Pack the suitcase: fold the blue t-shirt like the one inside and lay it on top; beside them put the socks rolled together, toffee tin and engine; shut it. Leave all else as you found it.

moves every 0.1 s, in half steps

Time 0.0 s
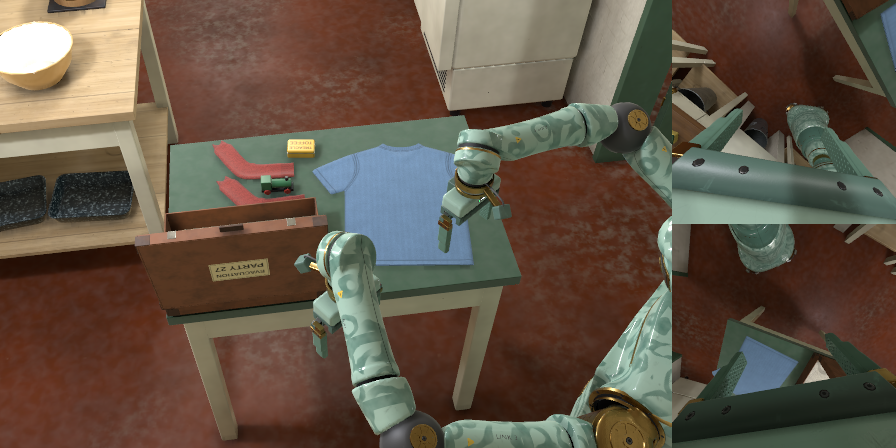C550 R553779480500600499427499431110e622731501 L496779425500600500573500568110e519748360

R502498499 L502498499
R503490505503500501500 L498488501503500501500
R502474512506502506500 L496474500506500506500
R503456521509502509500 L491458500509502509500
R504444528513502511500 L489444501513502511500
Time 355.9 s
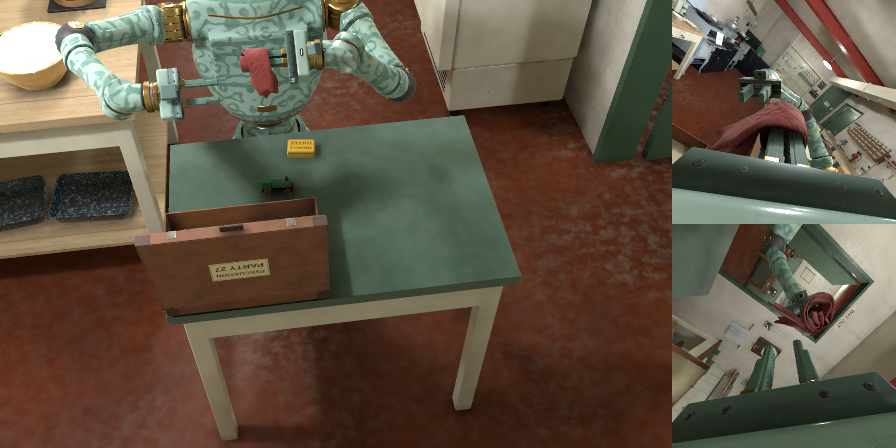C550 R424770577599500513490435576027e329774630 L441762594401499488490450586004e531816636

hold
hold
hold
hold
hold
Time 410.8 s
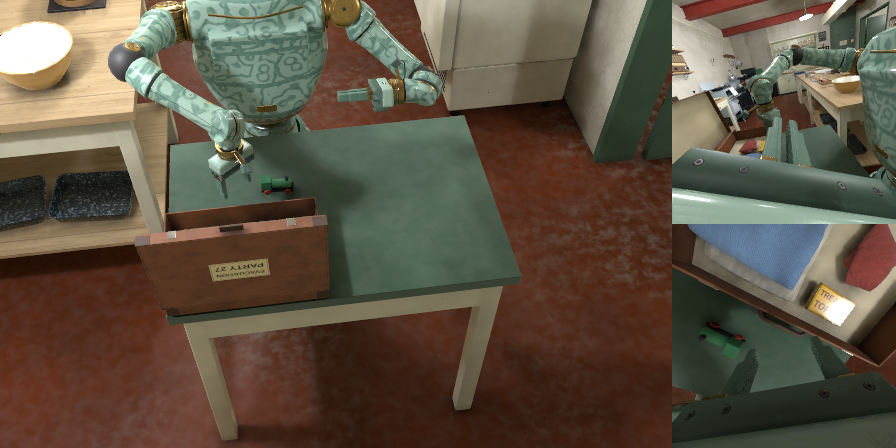C550 R423856581499600500433500426071e364778614 L491804611401500487488542590008e551847677

R522502531500466500500
R520502532502466499500
R520502532502466499497
R522502531500468500500
R522502531500468500500
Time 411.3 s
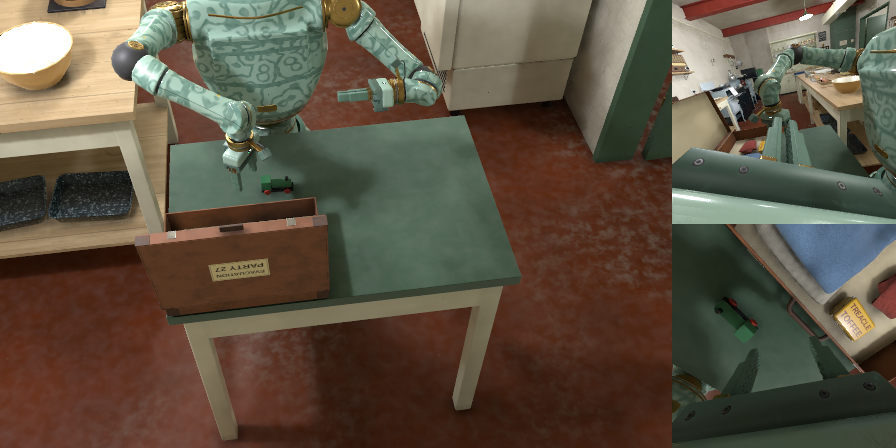C550 R429857591499600500462500408068e366777614 L491804611401500487488542590008e551847677

R522502531500470500500
R522502531500470500497
R522504531502472499500
R521508530502474499500
R521518530500474500500
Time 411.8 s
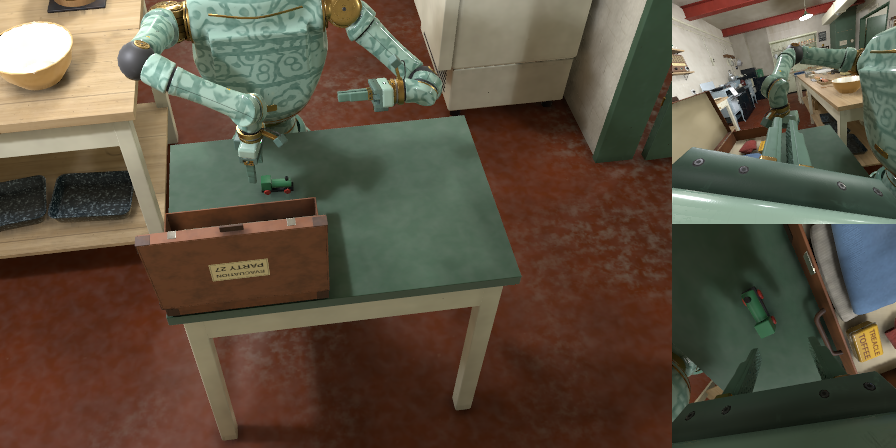C550 R435858599500600500488500401065e370777614 L491804611401500487488542590008e551847677

R523526529500474500500
R522530527500478500500
R519530526500480500500
R511518517500488500500
hold
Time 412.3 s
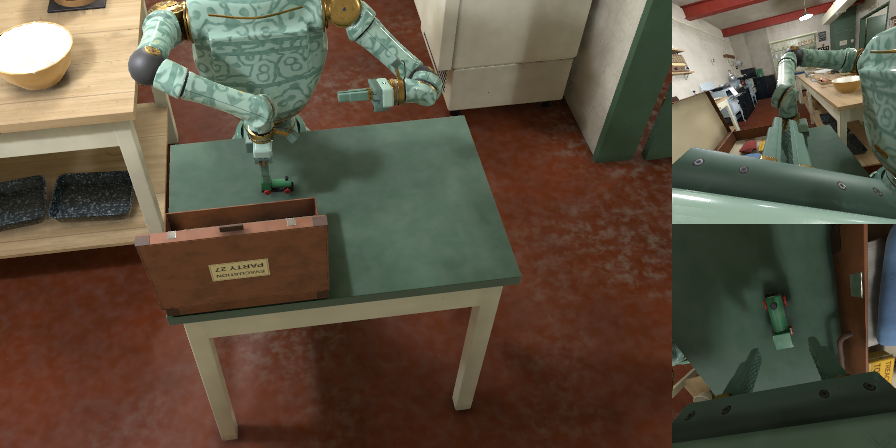C550 R441865605499600500507500400065e376780613 L491804611401500487488542590008e551847677

hold
hold
hold
R498504501500500500496
R498510501
R497516504500500500497
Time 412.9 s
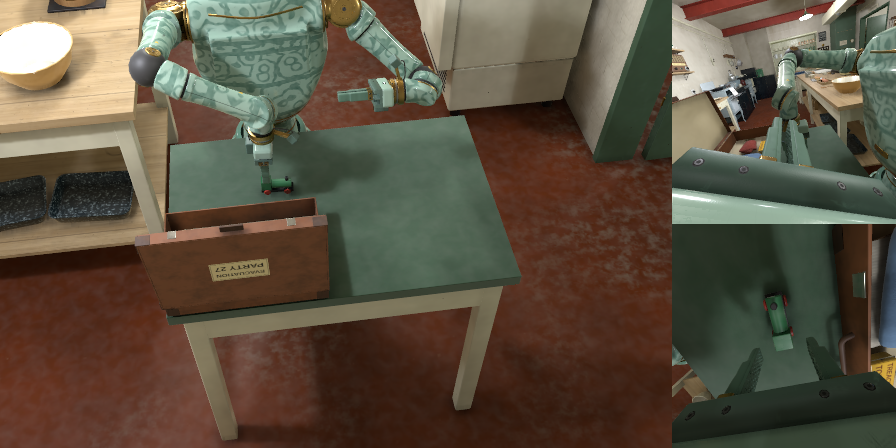C550 R440866605499600500507500400058e376781613 L491804611401500487488542590008e551847677

R497518504499500498494
R499520503
R499522503500502500496
R501522502
R500522500500500500497
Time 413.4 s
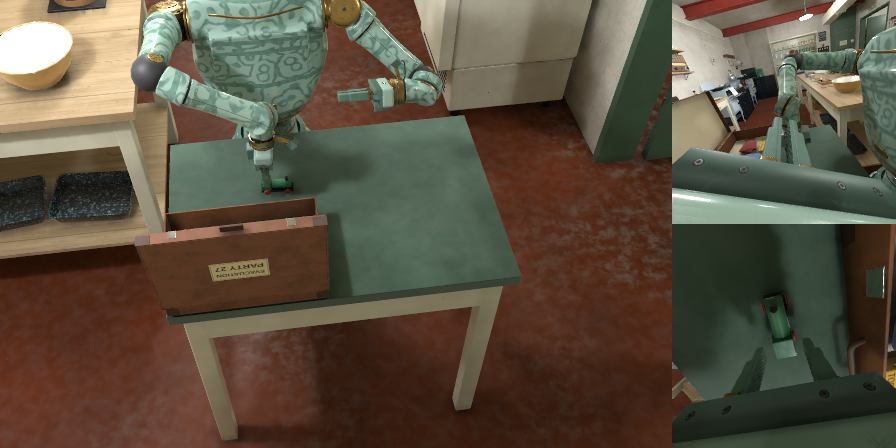C550 R440872606500600500507500400048e376784612 L491804611401500487488542590008e551847677

R498520501
R498518501
R500516500
R501512502
R501506502
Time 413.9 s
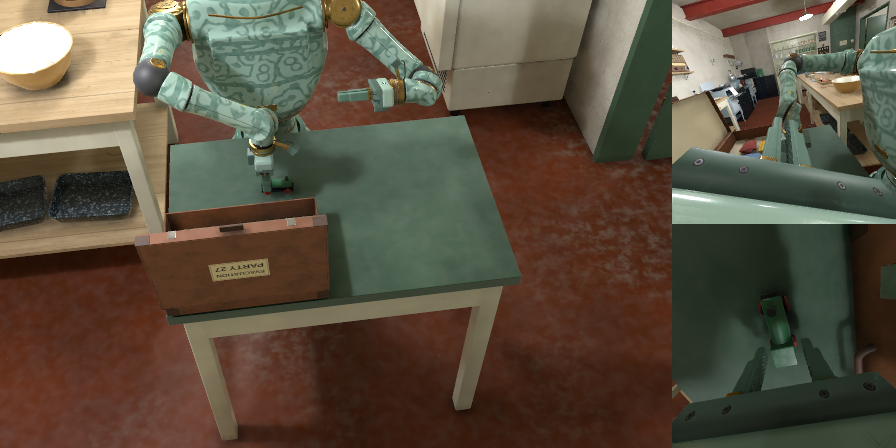C550 R440877606500600500507500400048e377788611 L491804611401500487488542590008e551847677

R498500501499500498497
R498498501
R500498500500500500494
hold
R501500502500500500494
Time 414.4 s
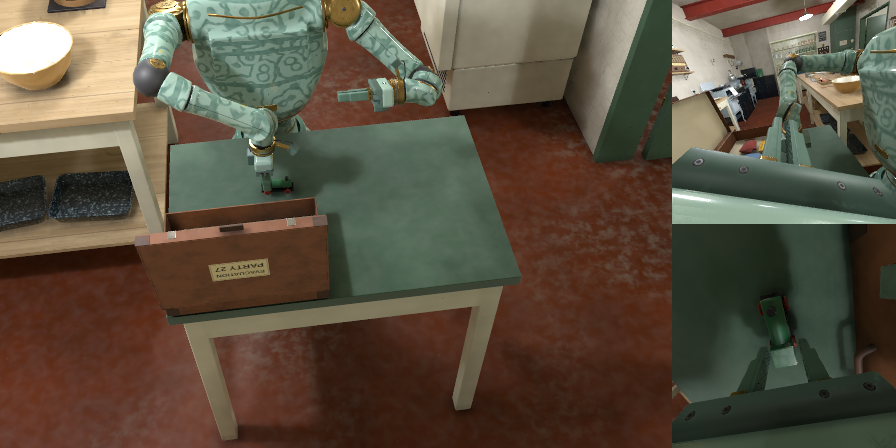C550 R440877605500600500507500400035e377788611 L491804611401500487488542590008e551847677

hold
hold
R498498501500500500494
hold
R500498500500500500494
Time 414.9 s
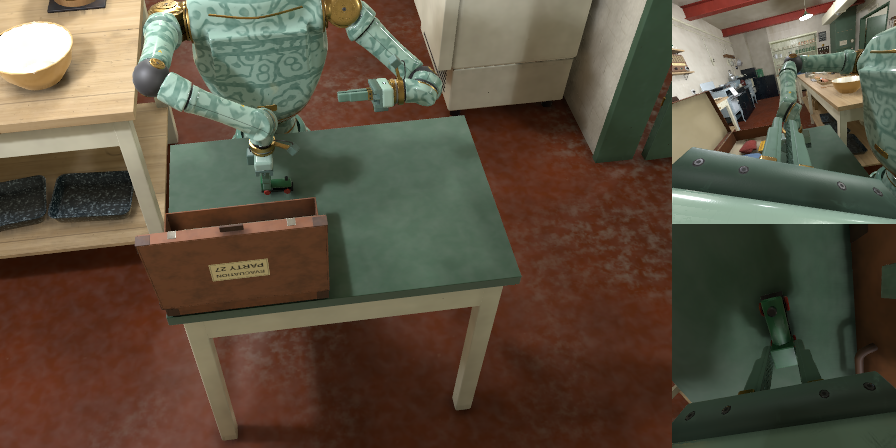C550 R440877606500600500507500400030e377788611 L491804611401500487488542590008e551847677

hold
hold
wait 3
R499486503e499486503
R499474503e500478504
R500466500
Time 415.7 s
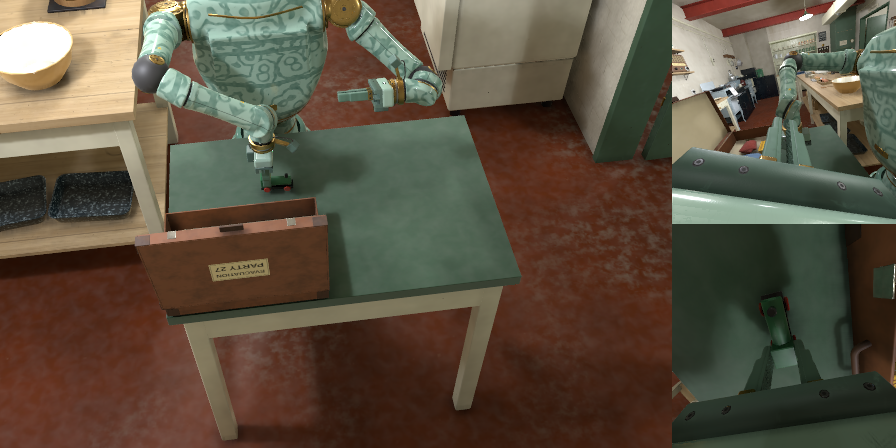C550 R440873606500600500507500400029e377785612 L491804611401500487488542590008e551847677

R500464500
R500464500
R498464501500502500500
R496464500500508500500
R494466501500512500500
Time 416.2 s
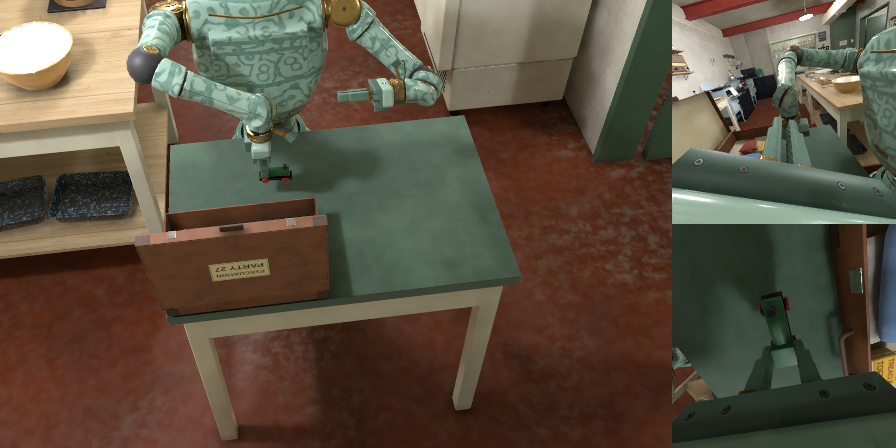C550 R440864605500600500503500400029e375780613 L491804611401500487488542590008e551847677

R488466500500516500500
R483466498500518500500
R476466497500520500500
R471468498501522502500
R466470496500522500500
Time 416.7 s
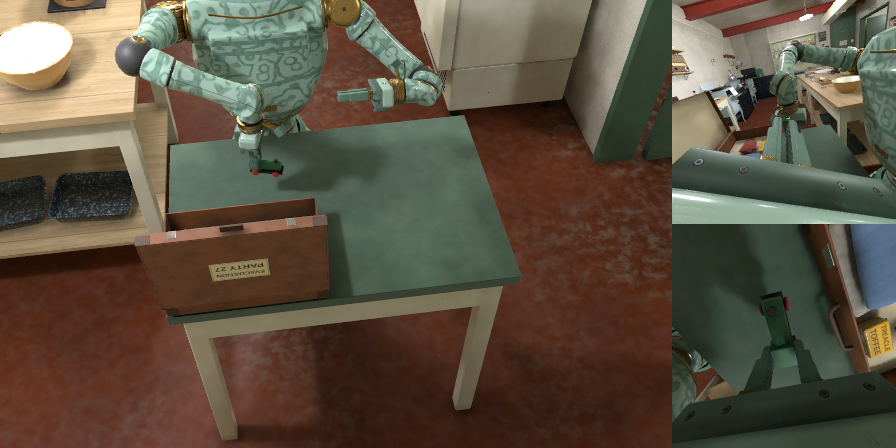C550 R434855605500600500485500401029e369774615 L491804611401500487488542590008e551847677

R463474495500522500500
R463478495500522500500
R465484494500524500500
R467490493500524500500
R468492492501524502500
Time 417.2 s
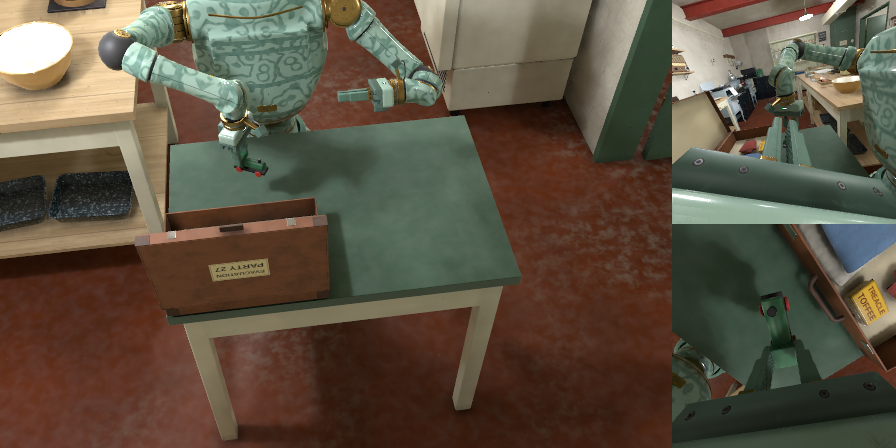C550 R424851603500600500464500407029e359771618 L491804611401500487488542590008e551847677

R469494490501524502500
R468496488500526500500
R468496488500526500500
R467494486500524500500
R467494482498524501500
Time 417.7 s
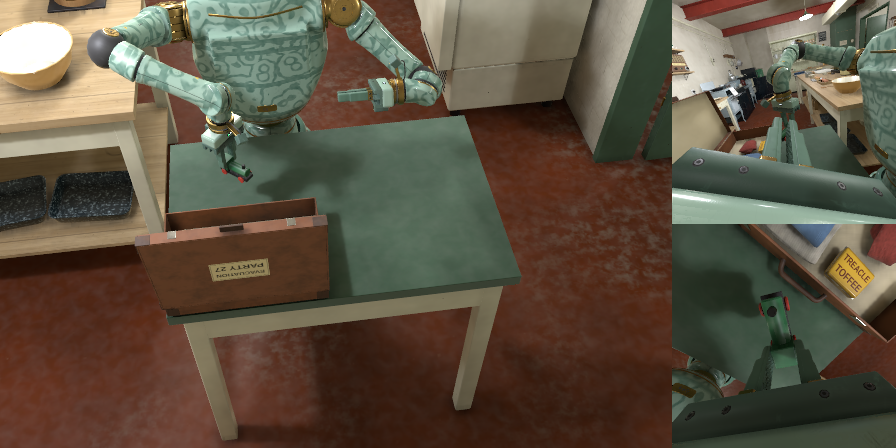C550 R416850599500600501443501418029e352771619 L491804611401500487488542590008e551847677

R468496479498526501500
R470496478500526500500
R469496476500526500500
R468496474498526501500
R469496473498526501500
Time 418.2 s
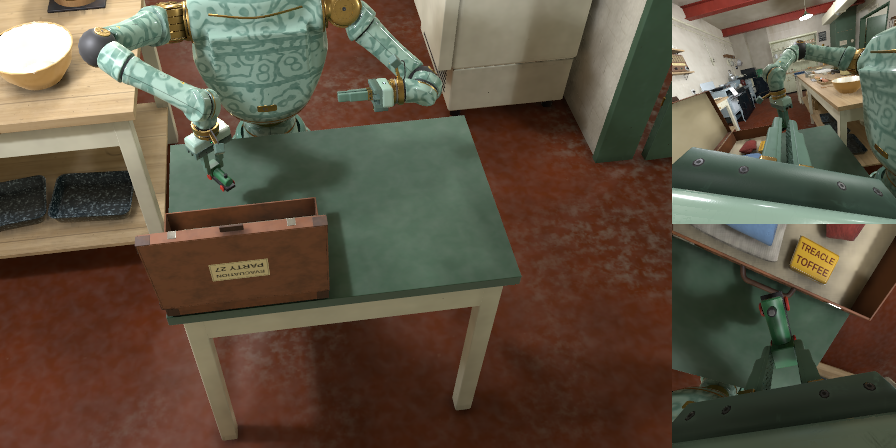C550 R407849592500600500425500434029e346772621 L491804611401500487488542590008e551847677

R469496473500526500500
R470498471500526500500
R472498470500524500500
R473498472500524500500
R472498470498524501500
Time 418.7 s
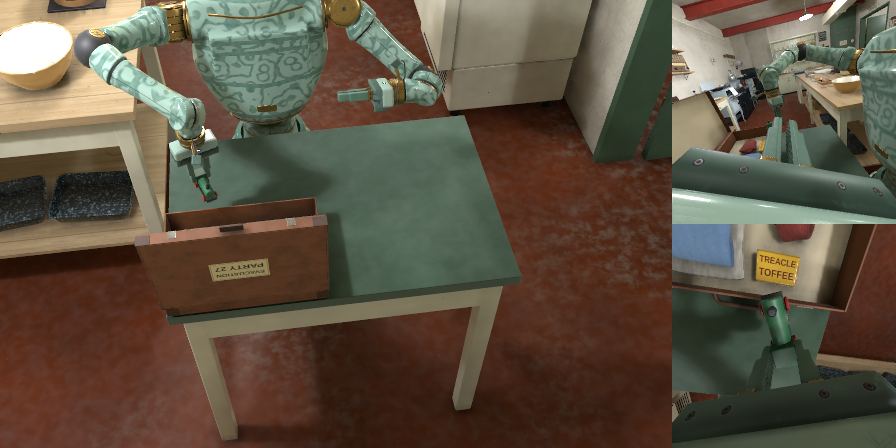C550 R400849584500600501411500454029e342773622 L491804611401500487488542590008e551847677

R474498469498524501500
R474500462500522500500
R475502454500520500500e509502495
R476504445497520499500
R477504437497520499500
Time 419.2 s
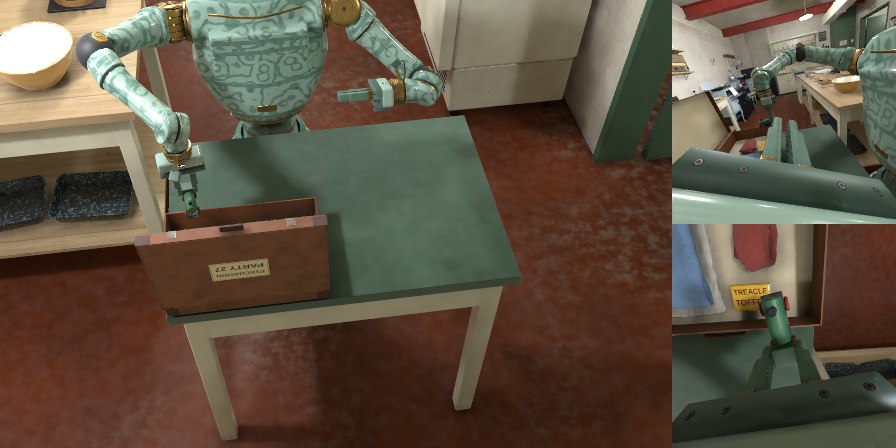C550 R393850571500600500404500473029e343775621 L491804611401500487488542590008e551847677

R478508439500518500500
R484512445498516501500
R490514460498516501500
R493514474498514501500
R497518486498508501500
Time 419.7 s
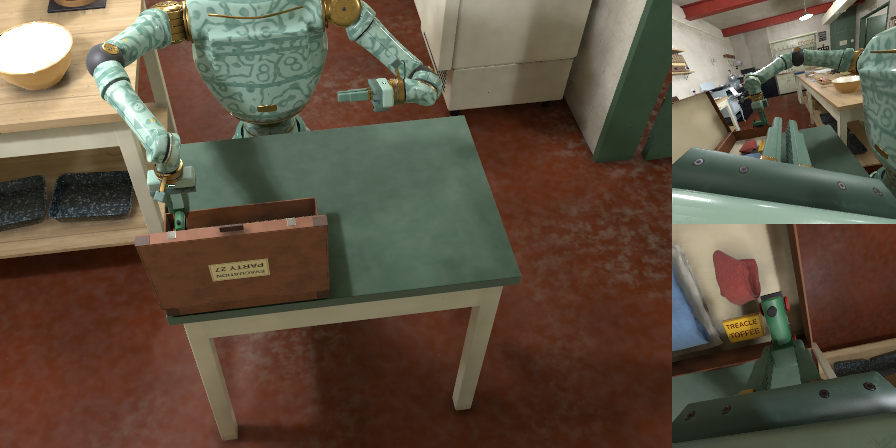C550 R389854560500600500401500487029e349780617 L491804611401500487488542590008e551847677

R499526494
R500532496
R501536497499500498500
R500534500
R500530500
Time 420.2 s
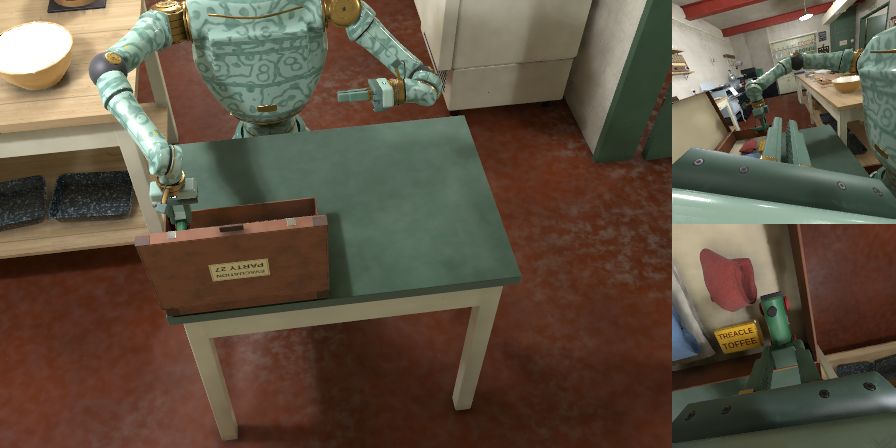C550 R389863559500600500401500487029e350785615 L491804611401500487488542590008e551847677

R500516500
hold
hold
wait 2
R501506502
R502516504
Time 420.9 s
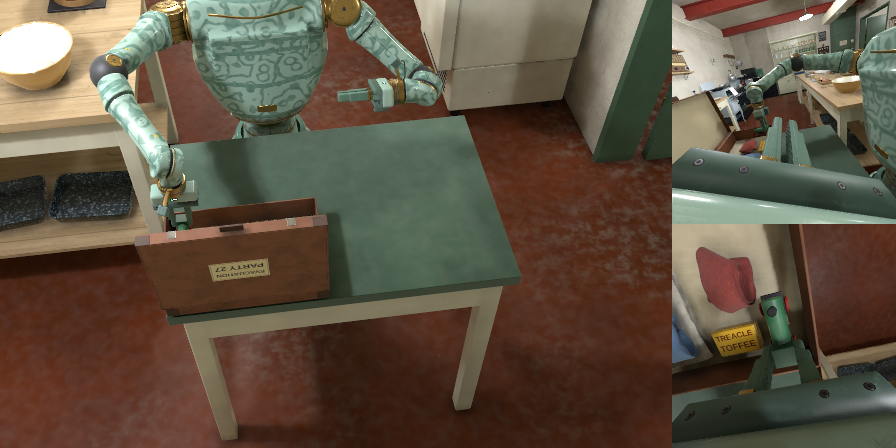C550 R389865559500600500401500487029e350787615 L491804611401500487488542590008e551847677

R502524504
R502528504
R502528504
R500526504
R499520503
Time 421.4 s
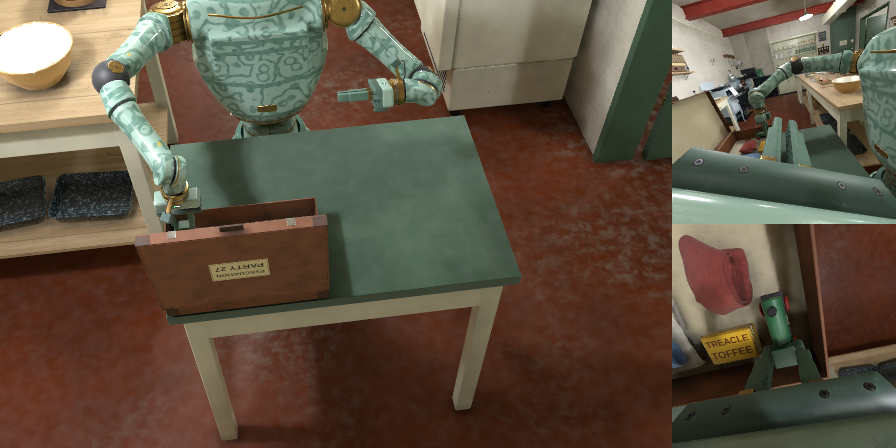C550 R390872560500600500401500487029e350791614 L491804611401500487488542590008e551847677

R499514503
R500506500
hold
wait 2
R501500502
R501502502
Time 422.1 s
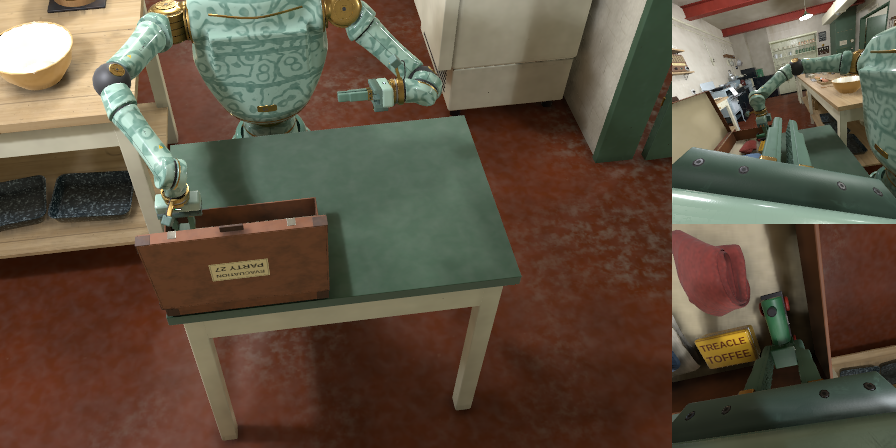C550 R390875560500600500401500487029e351792614 L491804611401500487488542590008e551847677

R501504502
R500504500
R500506500
R501506502
R499506503
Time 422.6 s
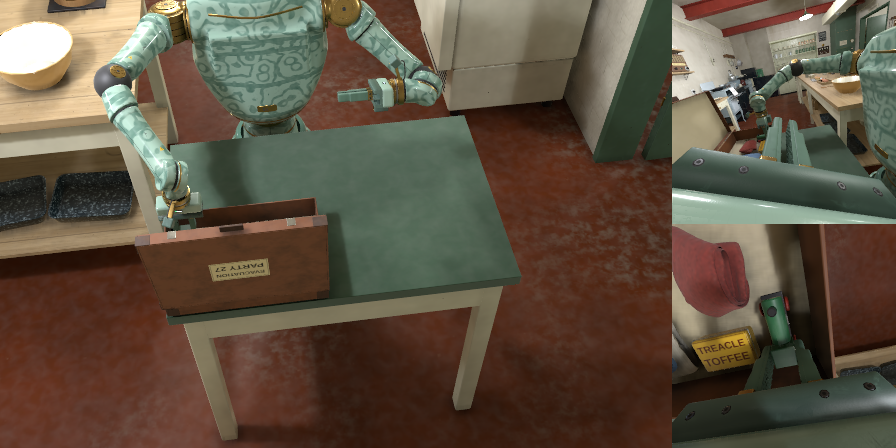C550 R390876560500600500401500487029e351793614 L491804611401500487488542590008e551847677

R498504501
R500498500
hold
hold
hold
hold
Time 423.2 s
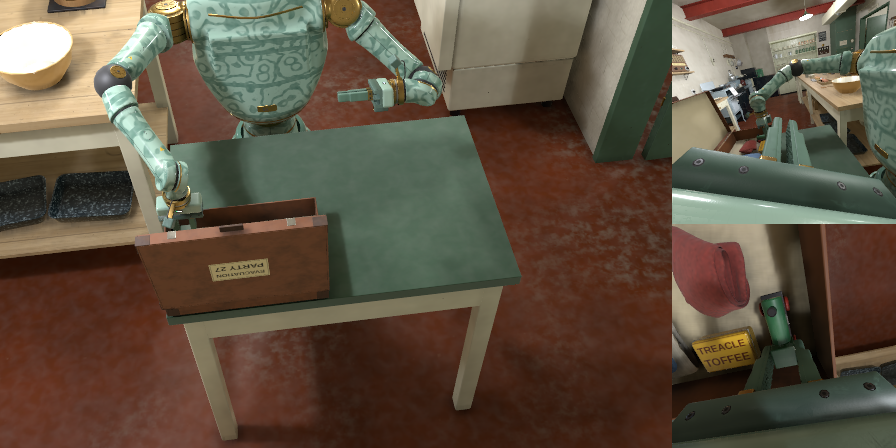C550 R390876560500600500401500487029e351793614 L491804611401500487488542590008e551847677

hold
R499500503500500500510
R499498503501500502506
R498498501
R500498500500500500506
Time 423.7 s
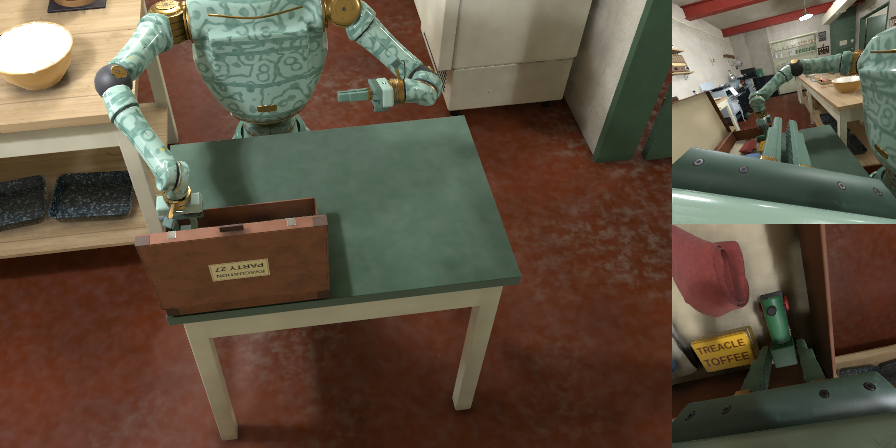C550 R390876560499600500401499487037e351793614 L491804611401500487488542590008e551847677

hold
hold
hold
R500492500
R498482501
R498470501
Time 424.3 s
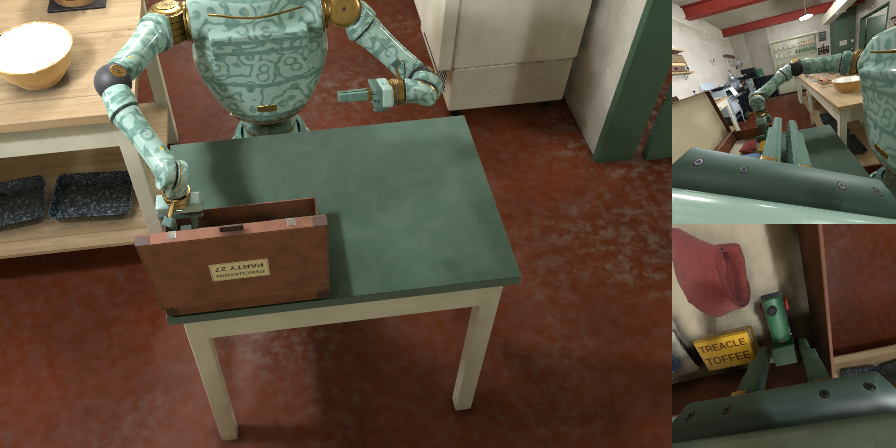C550 R390875560500600500401500487041e351792614 L491804611401500487488542590008e551847677

R499462503
R501454502
R501448502
R500442500
R501442502
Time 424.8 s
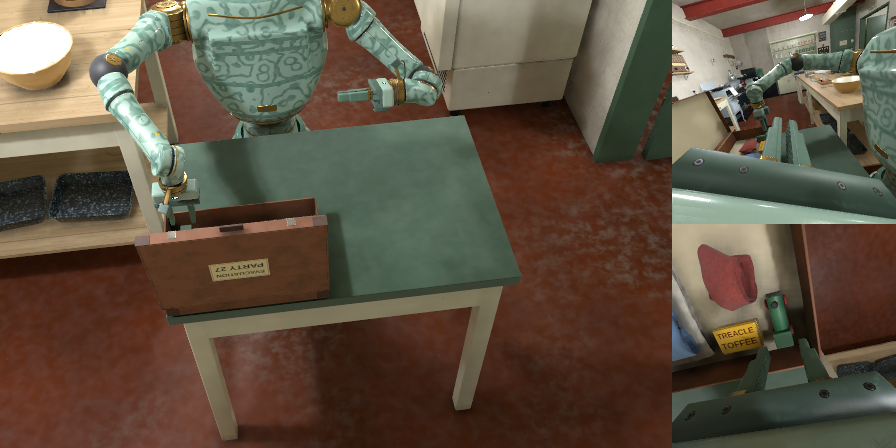C550 R390862560500600500401500487041e350785615 L491804611401500487488542590008e551847677

R501462502
hold
hold
hold
R503490501495494503500
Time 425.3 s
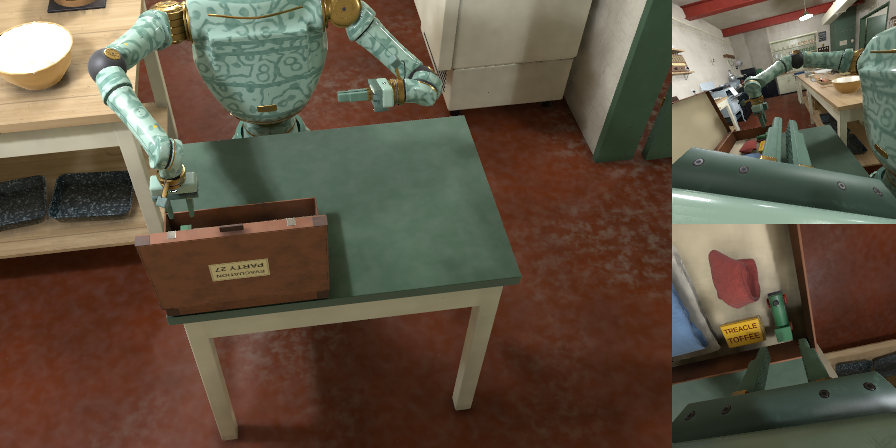C550 R390857560500600500401500487041e350783616 L491804611401500487488542590008e551847677

R504484500489486506500
R505480502489482508500
R505482502489482508500
R509480500487482509500
R510478501487482509500
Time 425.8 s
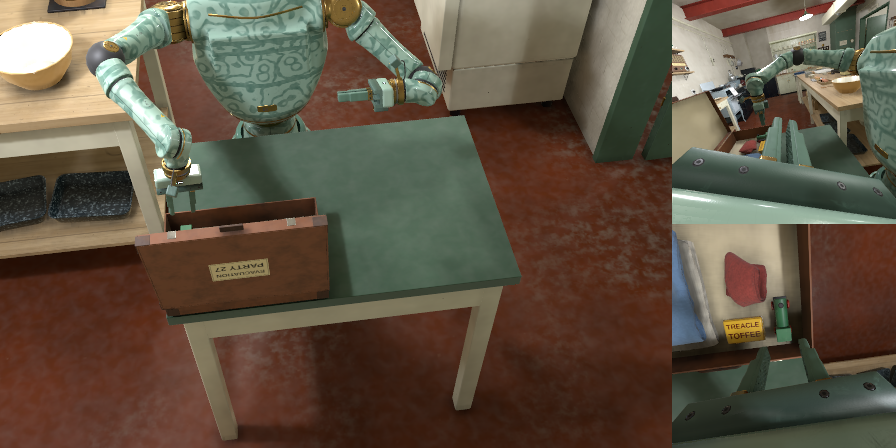C550 R392853560493599489404491473041e350778618 L491804611401500487488542590008e551847677

R510476501486480512500
R509476500486478512500
R511476499485478510500
R512476500483478511497
R513476499484476513500
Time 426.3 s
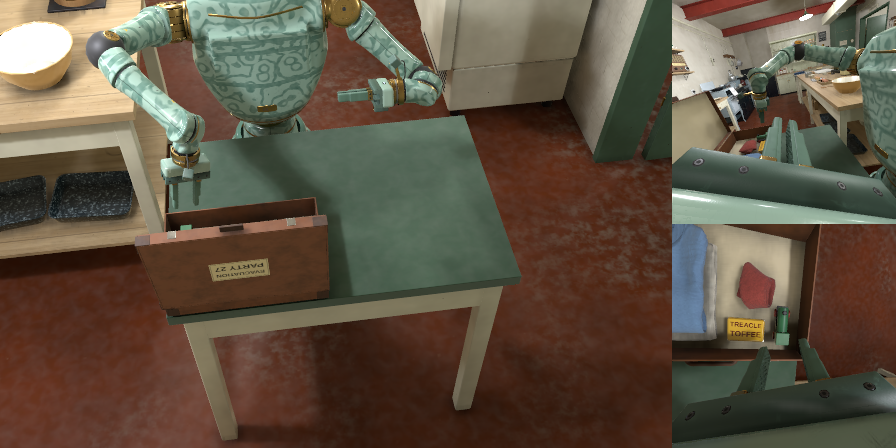C550 R395847559487596474413476457038e351772620 L491804611401500487488542590008e551847677

R513474499484476513500
R513476499484476513500
R515476499484474513500
R515476499484474513500
R517474498482474512500
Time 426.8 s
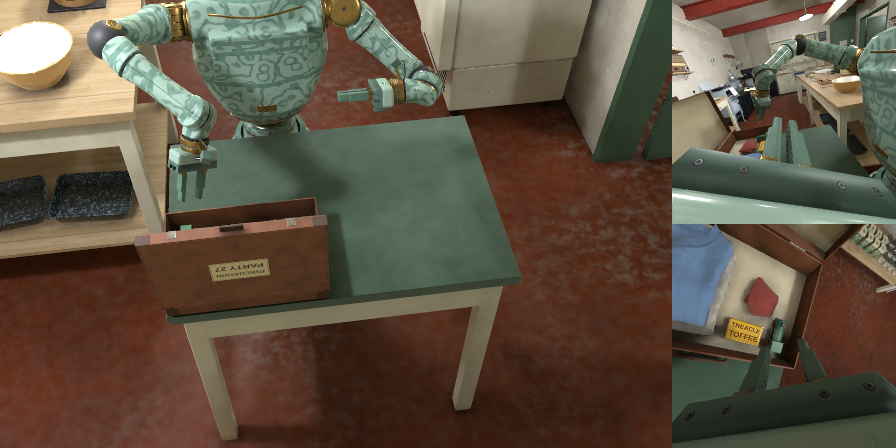C550 R399840559484588456429458443038e353766622 L491804611401500487488542590008e551847677

R517474498482476512500
R517476498483476514500
R519476497483474514500e499496503
R519476497484474513500e491504500
R519476497483476511500e495498503
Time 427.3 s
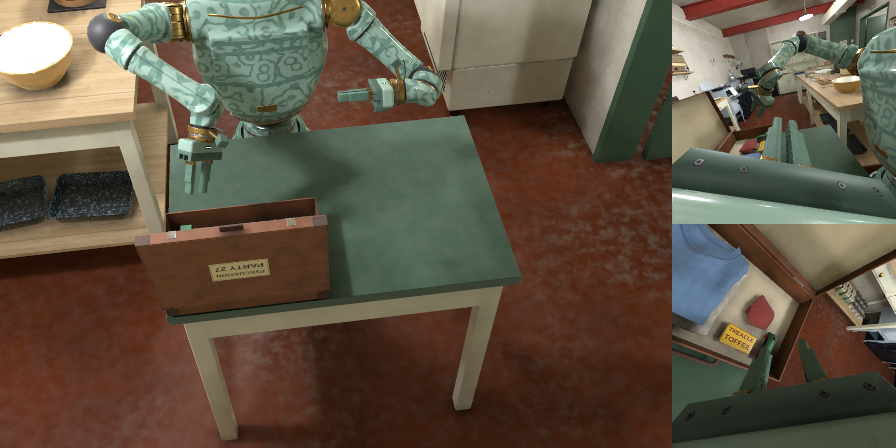C550 R404834558486578439450441436038e353763623 L491804611401500487488542590008e551847677

R519476497482476512500
R520476496483474514500
R519476494484474513500
R518478495483476511500
R518478495483478511497
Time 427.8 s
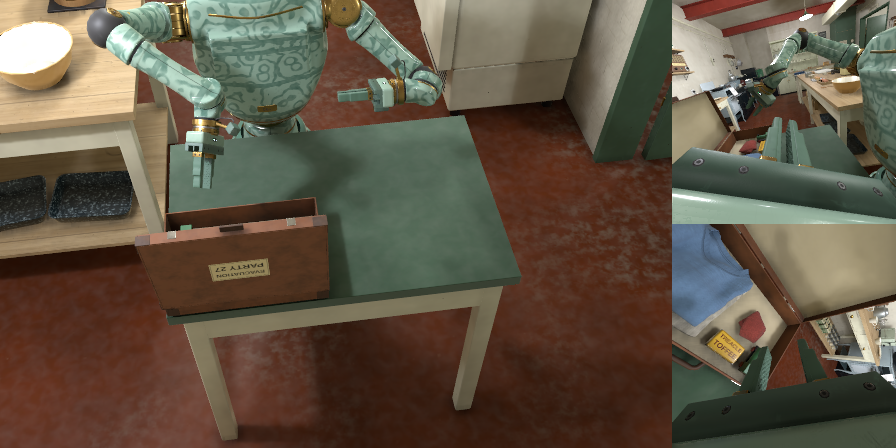C550 R409828556493566425473426438038e353760625 L491804611401500487488542590008e551847677

R520478496486478512500
R519478494486478512500
R518480495485480510500
R518482495487480509500
R518484495487480509500
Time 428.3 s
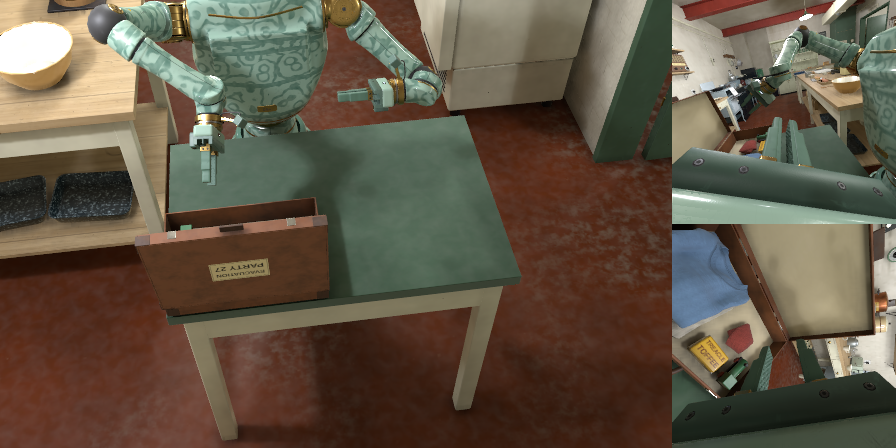C550 R414823554503555416493417445035e354758626 L491804611401500487488542590008e551847677

R517484493487482509500
R515484494489484508500
R514486497490484508500
R509490500493490504500
hold
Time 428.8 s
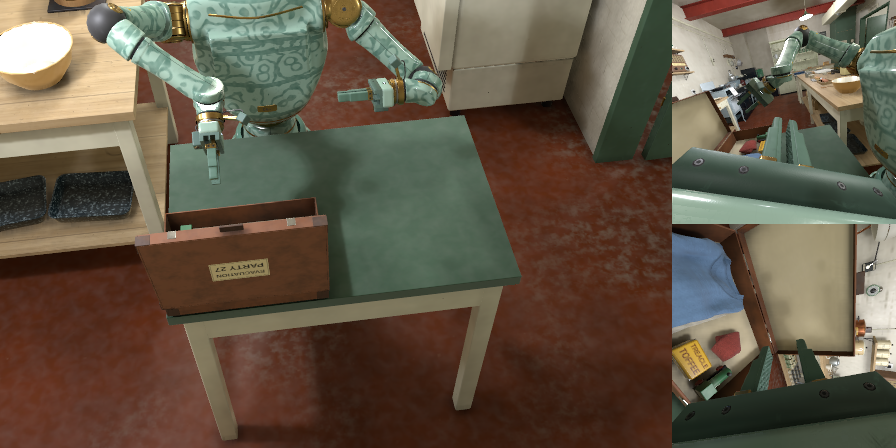C550 R418819553511547413506412453035e354758626 L491804611401500487488542590008e551847677

hold
hold
R500494500501502493500
R503488501499504487504
R504482500499506482500
R506482499499508482500
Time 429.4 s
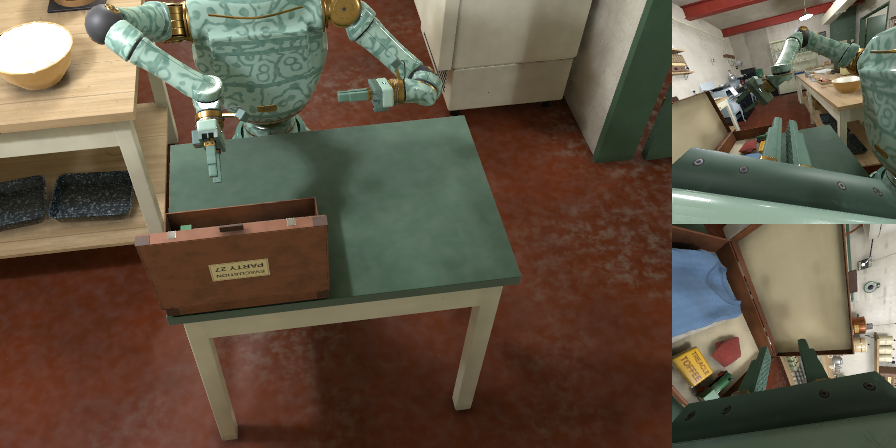C550 R418817553513546412497411454039e352759626 L491804611401500487488542590008e551847677

R506482499500508479500
R508480498499506478504
R506478494498508476500
R508478493498508476503
R510478492499508473500e496506497
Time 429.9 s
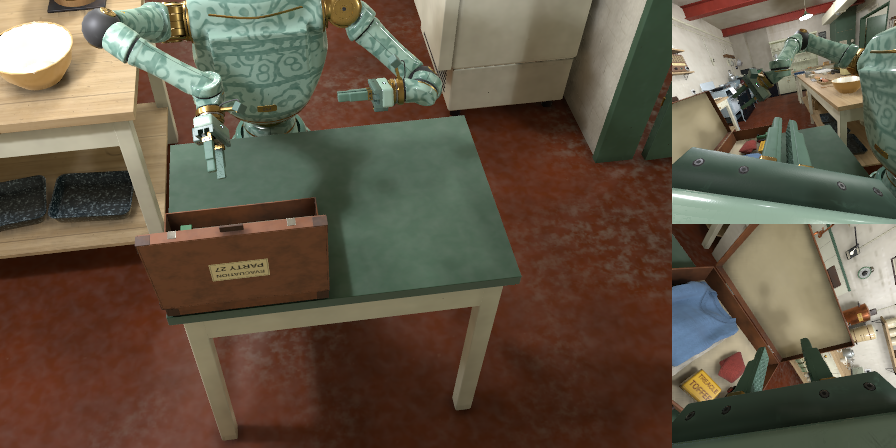C550 R420812552515543411478414455046e350761625 L491804611401500487488542590008e551847677

R508478489498510471503
R509478488498510471500
R510478485498510471503
R510478485498510471500
R509478484498508471503
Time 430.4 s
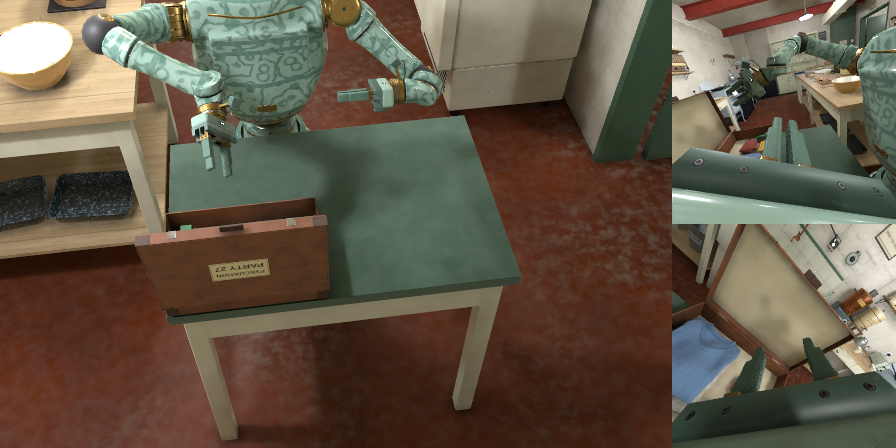C550 R423806548517537409449424460052e349765624 L491804611401500487488542590008e551847677

R511478483499508469500
R510480481499510469504
R510480481497510470500
R511480478497510470500e510514490
R511482478500510470500e515502494
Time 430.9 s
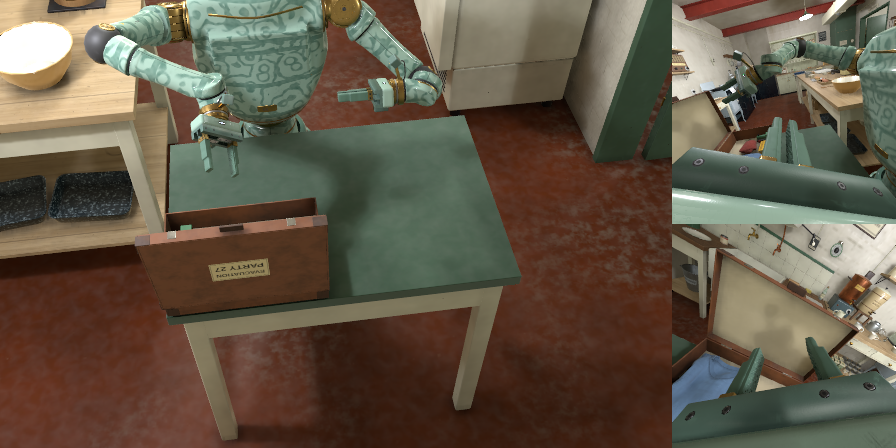C550 R426801542518530407426441466059e351769621 L491804611401500487488542590008e551847677

R511482478500510470504e522496495
R511482474497510470500e521492497
R510484469498510471500e527496495
R510484465498510471500e527502492
R511486462498508471503e528508489
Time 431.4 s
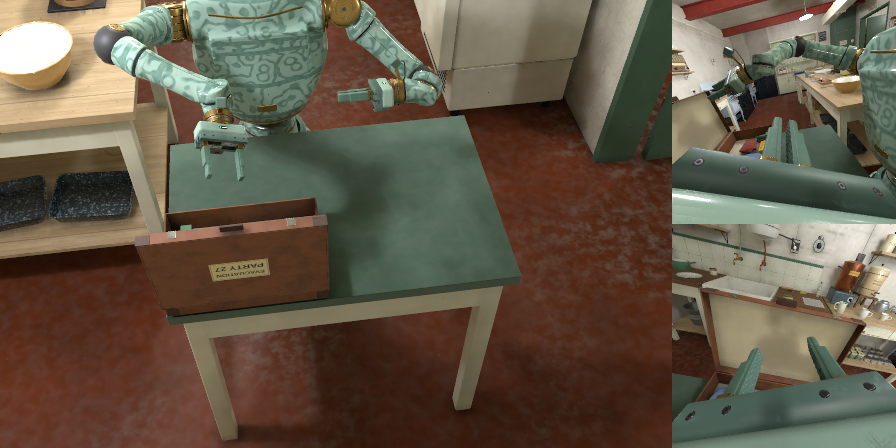C550 R428797535517526405412461474063e357769619 L491804611401500487488542590008e551847677

R512486459497508474500e530512488
R511488458498508476500e529518486
R511488458498508476500e529520486
R507490459499508478503
R508492461499508478500
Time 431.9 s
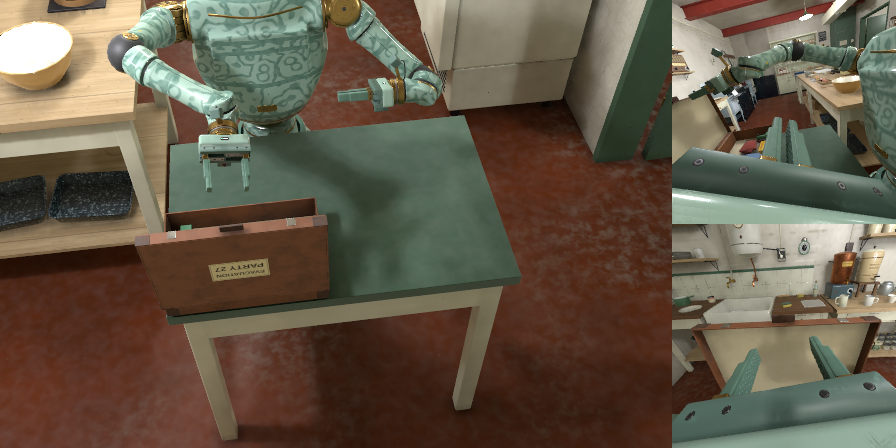C550 R432794522515520403403485482069e365773616 L491804611401500487488542590008e551847677

R509492463498506480500
R509492466499506482500
R507492471499504485500e531508494
R505496484e518502499
R501496497498502496500
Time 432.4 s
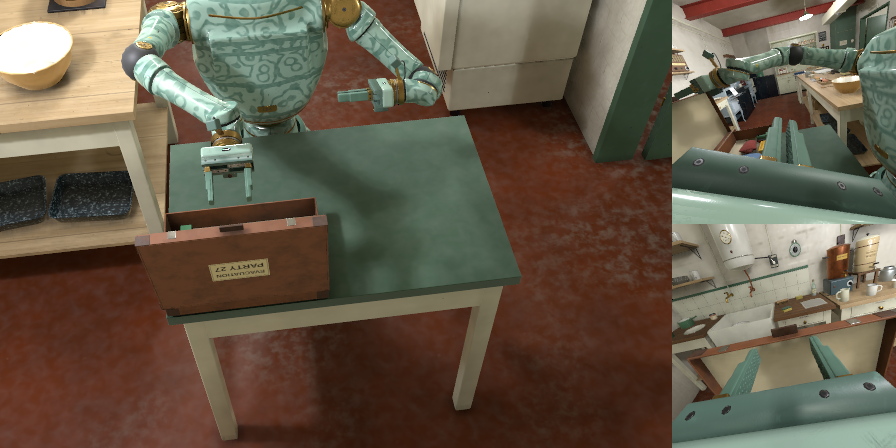C550 R434793513513518402401500487069e372777614 L491804611401500487488542590008e551847677

hold
R499500503500500500500
hold
R500498500
R499498498
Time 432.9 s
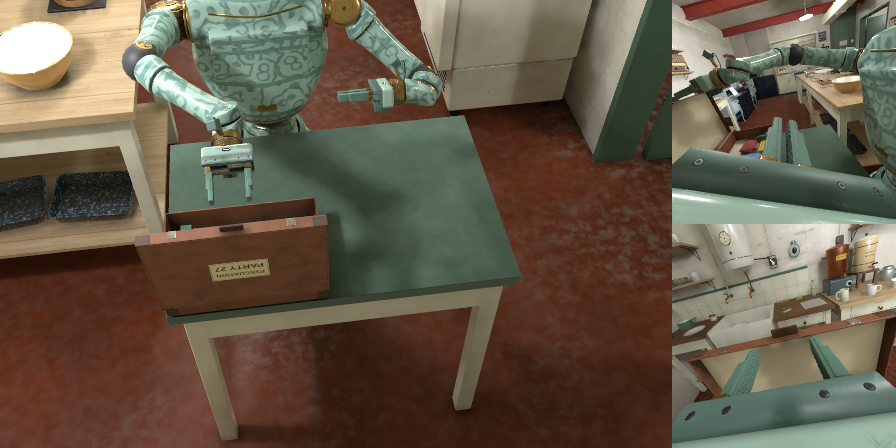C550 R434792513512518402401500488069e372777614 L491804611401500487488542590008e551847677

R501500493
R501502486498500501500
R502502483496500500500e515506499
R503500480e518508499
R503500476497498499500e520514496
